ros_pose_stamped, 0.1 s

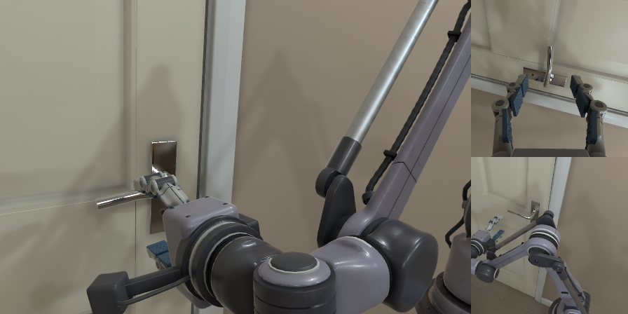R 408 -179 1041, -3 -98 -18, 14 -18 97, 65. Camera 575 212 1236, -54 -79 -27, -83 55 7
pose: {position: {x: 0.4076, y: -0.1794, z: 1.0408}, orientation: {x: 0.766, y: 0.045, z: -0.056, w: 0.639}}
gripper: {position: 0.0653}

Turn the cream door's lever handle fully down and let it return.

finished: true
